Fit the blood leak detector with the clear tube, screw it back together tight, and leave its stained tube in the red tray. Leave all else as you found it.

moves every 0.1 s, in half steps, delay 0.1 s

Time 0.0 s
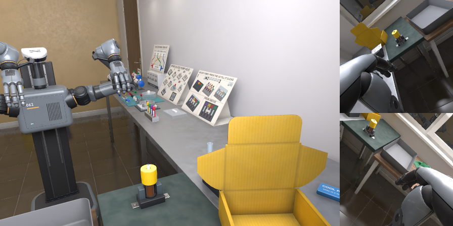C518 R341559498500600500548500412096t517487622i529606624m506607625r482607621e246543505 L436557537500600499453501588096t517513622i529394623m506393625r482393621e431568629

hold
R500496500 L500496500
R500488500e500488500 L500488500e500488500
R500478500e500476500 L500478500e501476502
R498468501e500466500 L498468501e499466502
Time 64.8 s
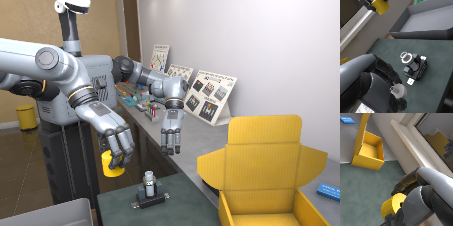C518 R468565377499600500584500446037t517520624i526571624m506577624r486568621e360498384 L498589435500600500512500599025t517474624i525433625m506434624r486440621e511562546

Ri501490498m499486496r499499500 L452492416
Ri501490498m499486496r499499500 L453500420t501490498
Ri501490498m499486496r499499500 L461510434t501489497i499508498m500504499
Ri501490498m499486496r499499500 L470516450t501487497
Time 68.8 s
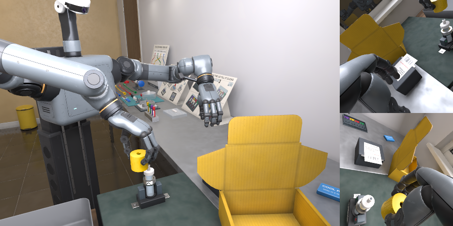C518 R478578402500600500598500478037t517521624i526571624m506577624r486568621e376496381 L535574465500600499480501598060t516492624i527415625m506415624r484415621e506548571

Rt502526493i501489498m499486496r498499500 L536494537
Ri501489498m499486496r498499499 L518496520
Ri501489498m499486496r498499499 L506498505500498500500
Ri501489498m499486496r498498499
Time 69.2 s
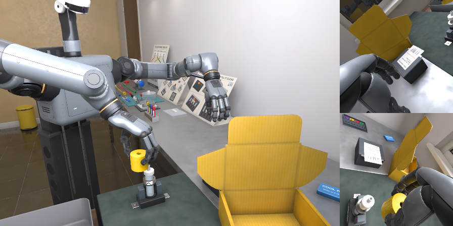C518 R478578402500600500598500478037t517521624i526571625m506577624r486568621e376496381 L542573472500600500477500597060t516492624i527415625m506415624r484415621e503545576

Ri501489498m499486496r499498500
R501500502i501489498m499486496r498498500
R505502517i501489498m499486496r498498500e516488506
R513504536i501489498m499486496r499498500
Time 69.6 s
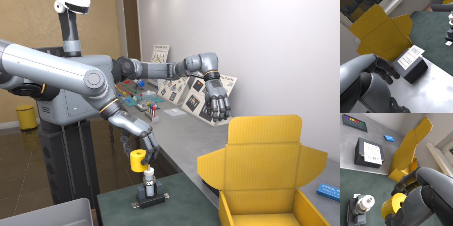C518 R478578403500600500598500478037t517521624i526571625m506577624r486568621e376496381 L542573472500600500477500597060t516492624i527415625m506415624r484415621e503545576

R519506551i501489498m499486496r499498500
R521510554i501489498m499486496r499498500
R512526540i501489498m499486496r498499500
R504544520i501489498m499486496r498499500
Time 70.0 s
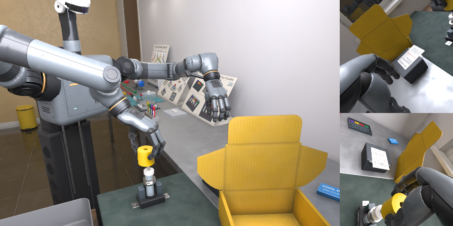C518 R482580413500600500598500478037t517521624i526571625m506577624r486568621e385492383 L542573472500600500477500597060t516492624i527415625m506415624r484415621e503545576

R502552506i501489498m499486496r498499500
R500548500i501489498m499486496r498499500e529508500
R500538500i501489498m499486496r498499500
R500528500i501489497m499486496r498499500
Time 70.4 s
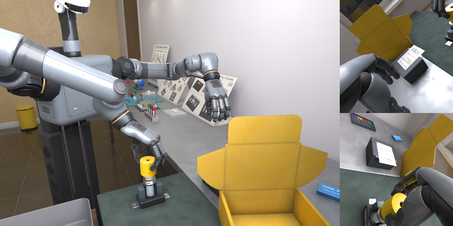C518 R483591414500600501598500478037t517521624i526571625m506577624r486568621e392494383 L542573472500600500477500597060t516492624i527415625m506415624r484415621e503545576

R498522501i501489497m499486496r498499500
R498518499i501489497m499486496r498499500
R499512498i501490498m499486496r498499499
R500504500i501489498m499486496r498499499
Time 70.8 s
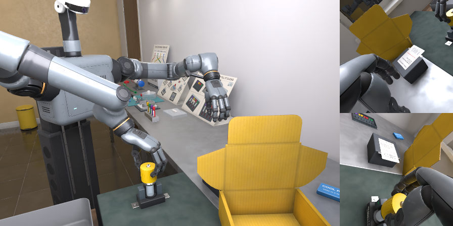C518 R483596414500600501598500478037t517521624i526571624m506577624r486568621e395496383 L542573472500600500477500597060t516492624i527415625m506415624r484415621e503545576

R498500501498500501500i501490498m499486496r498498499
Ri501489498m499486496r498498500
Ri501489498m499485496r498498500
R500502500500506500500i501489498m499486496r498498500
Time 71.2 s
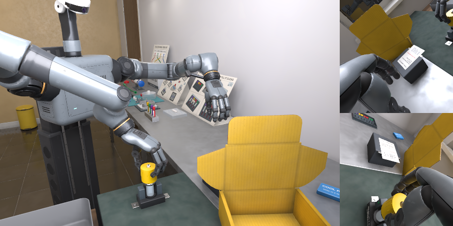C518 R483596415500600500598500478037t517521624i526571625m506577624r485568621e396496383 L542573472500600500477500597060t516492624i527415625m506415624r484415621e503545576

R502502499500532500500i501489498m499486496r498498500
R503502497500562500500i501490498m499486496r498498500
R507502496500588500500i501489498m499485496r498497499e568498524
R507500494500604500500i501489498m499486496r498498499e586500535
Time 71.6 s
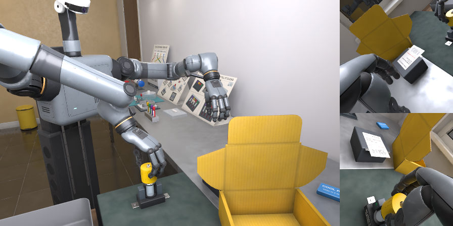C518 R483596414500600500586500449037t517521624i526572625m506577624r486568621e400497384 L542573472500600500477500597060t516492624i527415625m506415624r484415621e503545576

R506500492500610500500i501489498m499486496r498498500e589510538 L500500500
R505500490498610501500i501489498m499486496r498498500e584520537
R503500489498610501500i501490498m499486496r498498500e576528536
R501500489500610500500i501490497m499486496r498499500e561532530
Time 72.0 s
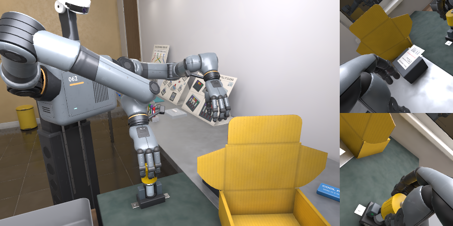C518 R485596413500600500521500402037t517520624i526571625m506577624r486568621e418498391 L542573472500600500477500597060t516492624i527415625m506415624r484415621e503545577

R498500488500608500500i501490497m499486496r498499500
R497500489500608500500i501490497m499486496r498499500
R495500489500608500500i501490498m499486496r498499500
R495500489500610500500i501490498m499486496r498499500
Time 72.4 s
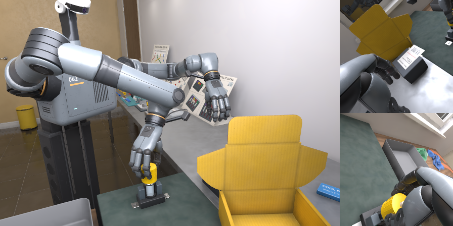C518 R484596411500600500442500418037t517520624i526571624m506577624r486568621e429507396 L542573472500600500477500597060t516492624i527415625m506415624r484415621e503545577

R493500492500610500500i501490498m499486496r498499500
R491500492499608498500t503527492i501490498m499486496r498499500
R490500495499608498500i501490498m499486496r498499500e487532479
R490502495499610498500i501490498m499486496r498499500e474528470
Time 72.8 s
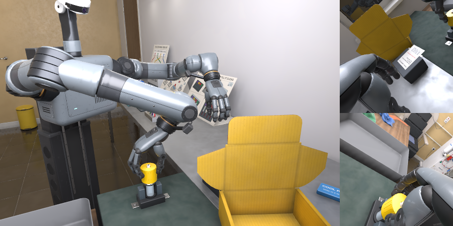C518 R483596410500600500401500487037t517521624i526571624m506577624r486568621e431517395 L542573472500600500477500597060t516492624i527415625m506415624r484415621e503545577

R489502497499610498500i501490498m499486496r498499500e461524462
R489502499499610498500i501490498m499486496r498499500e451520456
R490502501501610498500i501490498m499486496r498499500e436508453
R490502503501610498500i501490498m499486496r498499500
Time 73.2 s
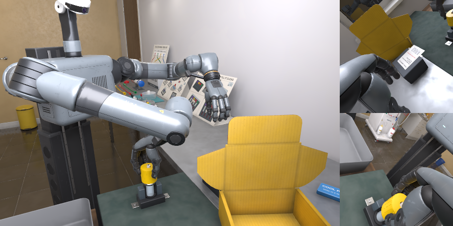C518 R481596410499600499423500564037t517521623i526571624m506577624r486568621e424522387 L542573472500600500477500597060t516492624i527415625m506415624r484415621e503545577

R493502504499610498500i501490498m499486496r498499500
R495502504499610498500i501490498m499486496r498499499
R495502506499610498500i501490498m499486496r498499499
R497502505499608498500t502520495i500492498m499489497r499499500
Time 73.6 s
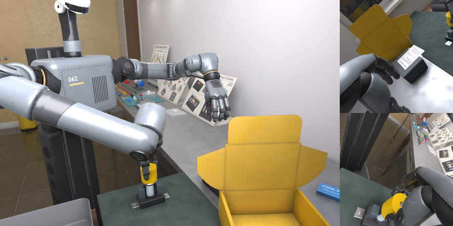C518 R480596412499600500495500600037t517521623i526571624m506577624r485569621e407521378 L542573472500600500477500597060t516492624i527415625m506415624r484415621e503545576

R499502504499596498500t501507499i500497499m500496499
R499502504499580496500t500499500i500501500m500500501r500500501
R501502502499548496500t500498500i500501500m500501500r500501500
R499502498499512498500t500498500i500502500m500501500r500502500
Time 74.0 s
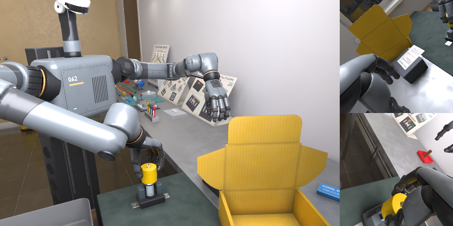C518 R481596413499600500557500582040t516519624i526572624m506579625r485569621e391517375 L542573472500600500477500597060t516492624i527415625m506415624r484415621e503545576

R499502498499472498500t501498500i500502500m500502500r500503500e517504501
R501502498500438500500t501494500i501506500m500505500r499506500
R501502498500412500500t500491500i501510500m500510500r499514500
R502500499500396500500m500507500
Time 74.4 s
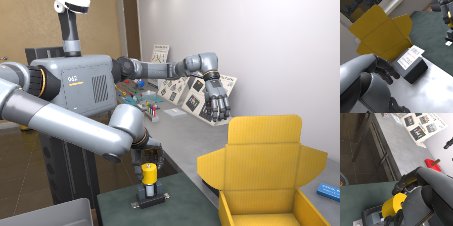C518 R480596413500600500530500595048t517515624i526577624m506583625r485574621e394518375 L542573472500600500477500597060t516492624i527415625m506415624r484415621e503545576

R502498501500392500500m500502500r499508500
R504498501498390501500m500497500
R504498499498390501500m500496500e589500544
R502498499498390501500
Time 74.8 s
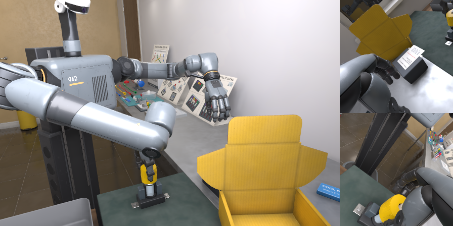C518 R481596413500600501451500587059t516509624i527584624m506586625r484584621e412523380 L542573472500600500477500597060t516492624i527415625m506415624r484415621e503545577

R502498499498390501500
R502498499498390501500
R502498499498390501500
R502498499498390501500t500501500e531466534
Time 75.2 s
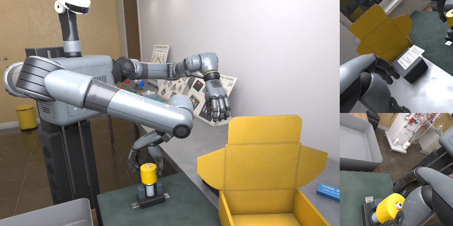C518 R481596413500600501403500523059t516509624i527584624m506584625r484584621e427521390 L542573472500600500477500597060t516492624i527415625m506415624r484415621e503545576

R501498498498390499500
R501498498498390499500
R502500499498390501500
R502500499500390500500e484452503
